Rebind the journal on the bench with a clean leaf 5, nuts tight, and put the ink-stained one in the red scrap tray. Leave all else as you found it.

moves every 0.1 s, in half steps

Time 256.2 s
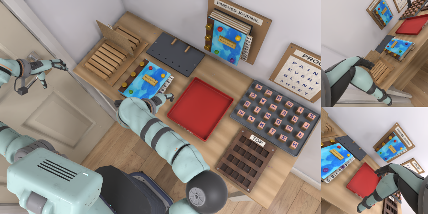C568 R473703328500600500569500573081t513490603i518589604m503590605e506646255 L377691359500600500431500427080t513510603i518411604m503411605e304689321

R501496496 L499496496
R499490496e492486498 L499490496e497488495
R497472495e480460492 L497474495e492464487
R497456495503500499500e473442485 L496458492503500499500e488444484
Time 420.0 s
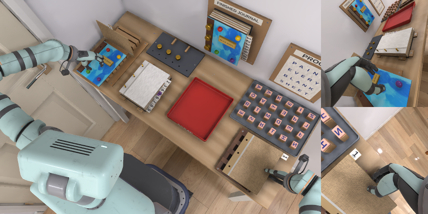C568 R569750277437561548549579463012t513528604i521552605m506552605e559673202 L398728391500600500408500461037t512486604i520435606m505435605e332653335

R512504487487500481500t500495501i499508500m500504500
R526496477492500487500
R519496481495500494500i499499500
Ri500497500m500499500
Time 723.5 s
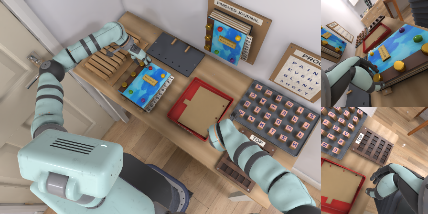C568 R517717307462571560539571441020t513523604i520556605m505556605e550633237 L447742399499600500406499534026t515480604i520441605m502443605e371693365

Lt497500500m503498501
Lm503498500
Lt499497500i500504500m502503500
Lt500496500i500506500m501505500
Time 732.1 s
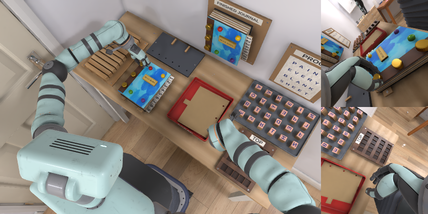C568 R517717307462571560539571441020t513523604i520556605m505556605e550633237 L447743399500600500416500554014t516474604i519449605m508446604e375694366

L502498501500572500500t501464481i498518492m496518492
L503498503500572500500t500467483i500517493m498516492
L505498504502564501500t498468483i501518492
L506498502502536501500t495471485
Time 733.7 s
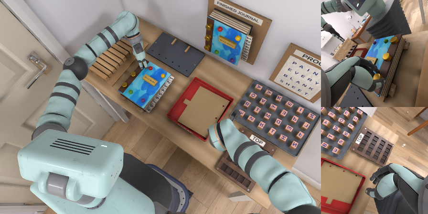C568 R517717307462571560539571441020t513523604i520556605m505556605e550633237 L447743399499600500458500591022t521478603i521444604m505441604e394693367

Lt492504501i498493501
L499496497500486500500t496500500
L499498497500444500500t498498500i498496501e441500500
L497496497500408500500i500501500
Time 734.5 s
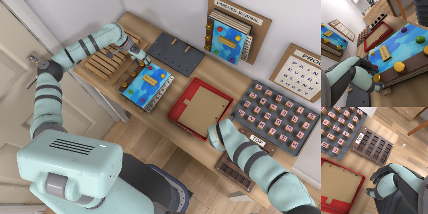C568 R517717307462571560539571441020t513523604i520556605m505556605e550633237 L447742399499600500405499532027t513481605i520440606m506441605e369692365

hold
Lt500496500i500505500m500504500
Lt500495500i500506500m500505500
Lt500495500i500506500m500501500
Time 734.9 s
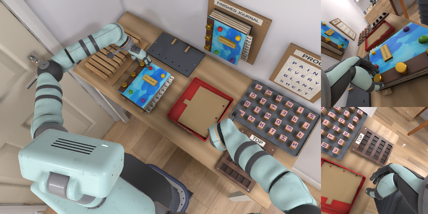C568 R517717307462571559539571441020t513523604i520556605m505556605e550633237 L448742399499600500405499531024t513479605i520443606m506442606e369692365

Lt500500499i500506500
Lt501491498i499504499m499506498
Lt503475490i498511495m499515494
Lt505461480i497518491m499522490
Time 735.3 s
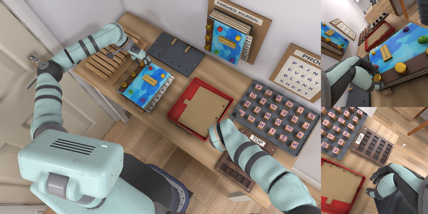C568 R517717307462571560539571441020t513523604i520556605m505556605e550633237 L447742399499600500405500531017t513476604i520447605m505446605e369692365

Lt506459476i497521490m499519490
L499496496500508500500t504463480i497519492m498516492
L499496496500536500500t504460477i498520491m496518491
L501498498500560500500i499521490
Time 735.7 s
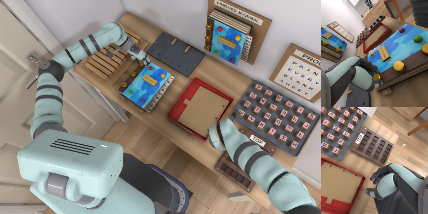C568 R517717307462571560539571441020t513523604i520556605m505556605e550633237 L447743399499600500409500542013t514474604i523450604m503447604e372693365

L503498499500570500500t504463478i494516492
L506498500500574500500t502467481i494510495m505517491
L508498500500574500500t500470484i496515494
L509498499502564501500t498471484i498517493
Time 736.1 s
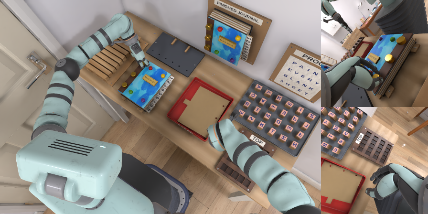C568 R517717307462571560539571441020t513523604i520556605m505556605e550633237 L447743399500600499444501583009t520470602i520448604m500447604e388694367

L505498497502536501500
Lt491472485m503515491
Lt489474486i494516493m503514492
Lt487476487i494514494
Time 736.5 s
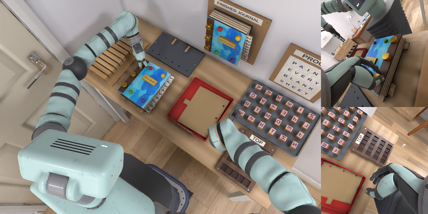C568 R517717307462571560539571441020t513523604i520556605m505556605e550633237 L447743399500600500458500591007t523470602i523450604m502449604e393693367

Lt492483493i496509497m502510495
Lt498496499i500503499m500503499
Lt502500500i503500500m497501500
Lt502500500i503499500m498500500
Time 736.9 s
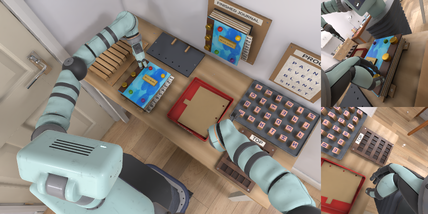C568 R517717307462571560539571441020t513523604i520556605m505556605e550633237 L447743399500600500458500591011t523472603i522449604m502447605e393693367

Lt500500499i502498500m499499500
Lt499501499i501497500m499498500
Lt496506500i500494500m500495500
Lt492508501i498492501m502496500
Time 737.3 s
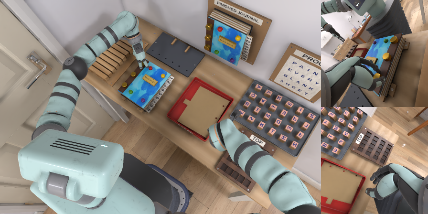C568 R517717307462571560539571441020t513523604i520556605m505556605e550633237 L447743399500600500458500591016t524475603i524447604m501445605e393693367

Lt490508502i496492502m502496501
Lt492504501i496493501m503498500
L499492497t495501501i497494501
L499476497i497495500m502499500
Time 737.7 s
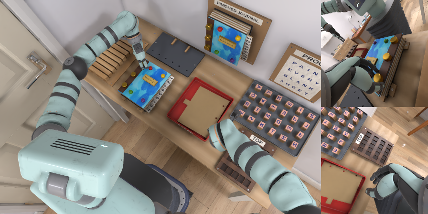C568 R517717307462571560539571441020t513523604i520556605m505556605e550633237 L447742399500600500458500591028t514481604i520439605m504442605e393693367

L494464492500496500500t499499500i499500500
L482472476500482500500i501503500
L470486461500468500500e413496498
L467492458500464500500
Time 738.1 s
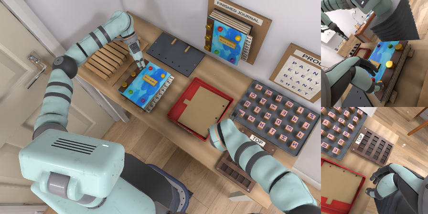C568 R517717307462571560539571441020t513523604i520556605m505556605e550633237 L444737395499600501447499585027t513480604i520440605m505441605e381690367

L470496463498464499500i500501500
L476496469498464499500i500501500
L483496474498464499500
L488496479498464499500
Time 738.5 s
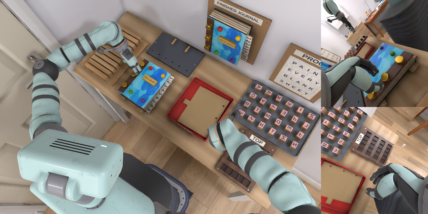C568 R517717307462571560539571441020t513523604i520556605m505556605e550633237 L439737389499600500428499569027t513480604i520441605m505441605e365689364

L490498486500464500500
L492504491500464500500
L495510494499464497500
L499522497501464498500
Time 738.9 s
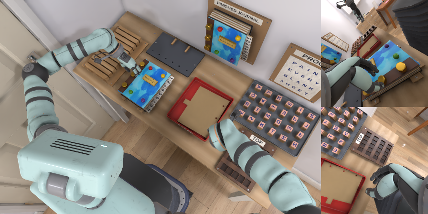C568 R517717307462571560539571441020t513523604i520556605m505556605e550633237 L438738386500600500410500543026t513480604i520441605m505441605e357688361

L501528498500470500500
L501516498500484500500
hold
hold
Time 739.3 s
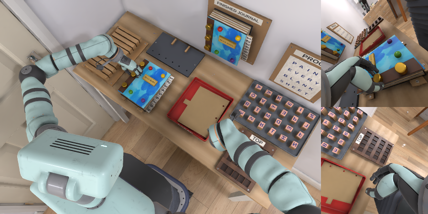C568 R517717307462571560539571441020t513523604i520556605m505556605e550633237 L438742386500600500405500531026t513480604i520441605m505441605e354689359

Li500501500m500501500
Lt500494500i500505500m500504500
Lt500491500
Lt500496500i500505500m500504500
Lt500502500i500505500m500504500
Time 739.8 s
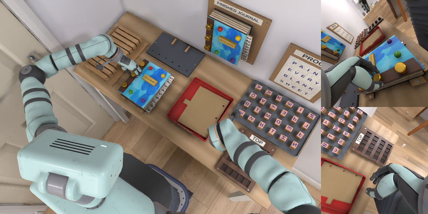C568 R517717307462571560539571441020t513523604i520556605m505556605e550633237 L438742386500600500405500531019t513477605i520445606m505445605e354689359

Lt500498499i500501500m500501500
Lt502478493i499509497m500508497
Lt504462482i497516493m499515492
Lt506456474i497521490m499519489
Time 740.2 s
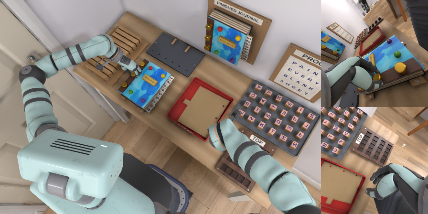C568 R517717307462571560539571441020t513523604i520556605m505556605e550633237 L437743386500600500405500531015t513475604i519447605m504447604e354689359

L501498498500522500500t505458475
L501498498500552500500i499523490m500519490
L503498499500568500500i503524489
L503498499500572500500t501460476
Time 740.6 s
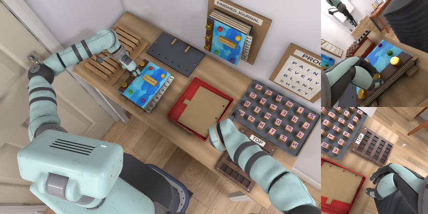C568 R517717307462571560539571441020t513523604i520556605m505556605e550633237 L437743386500600500424500564014t517474604i518447605m504447604e361692362

L501498498500574500500t500461477i500522490m500517491
L501498498500572500500t499463479i499520491
L503498499502550501500t499464480m502516492
L504498499502522501500t498464480i502522491
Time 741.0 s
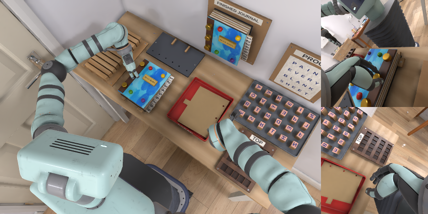C568 R517717307462571560539571441020t513523604i520556605m505556605e550633237 L437743387500600500457500590013t517473604i520447605m504447604e372693365

L503498497t497465480i498519492
Lt497466482i497518493
Lt499469486i499517494m497516493
Lt501485495i498506498m498508497
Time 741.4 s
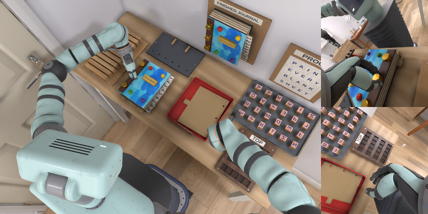C568 R517717307462571560539571441020t513523604i520556605m505556605e550633237 L437743386500600500458500591014t512474604i521449605m507445605e373693365

Lt504500500i499498500m499500500
Lt504501500i499497500m501499500
Lt503501500i499497500m501498500
Lt501501500i499498500m501498500
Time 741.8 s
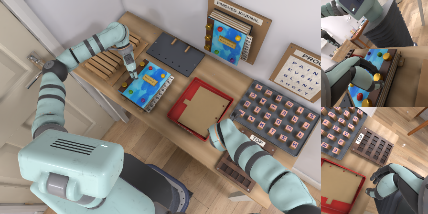C568 R517717307462571560539571441020t513523604i520556605m505556605e550633237 L438743387500600500458500591020t516478605i520445605m508444605e373693365

Lt500502499i499496500m500496500
Lt499505499i499493500m499497500
Lt498504500i500492501m498498500
Lt498502500i501493500
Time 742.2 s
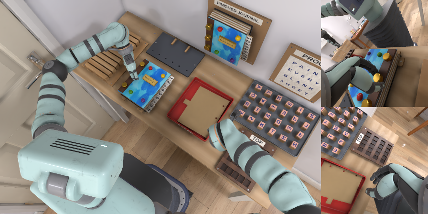C568 R517717307462571560539571441020t513523604i520556605m505556605e550633237 L438743386500600500458500591029t514482604i519438605m506441605e373693365

L499498497500498500500i501497500
L499496497500466500500t499499500i501503500e476494497
L499496497500422500500i500504500
L497496497500398500500i500504500
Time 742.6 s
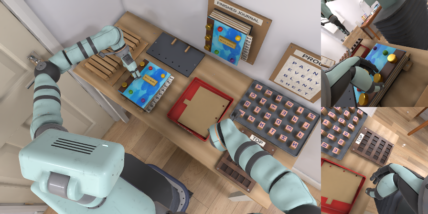C568 R517717307462571559539571441020t513523604i520556605m505556605e550633237 L438743386499600500434500575028t513481604i520439605m506440605e366692364

L497496497500392500500
L498496499501390498500
L500496500503390499500
L501496498502394501500
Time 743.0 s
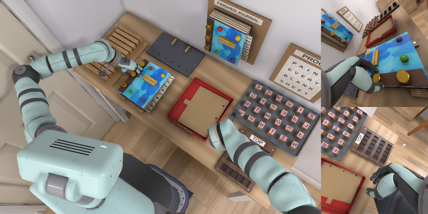C568 R517717307462571560539571441020t513523604i520556605m505556605e550633237 L438743386498600500400498493030t513481604i520441605m507436606e351686358

L498496499501398498500m498505499
L497498501501398498500m498508498
L494498506501396498500m497510498
L490498512503392499500m496511497
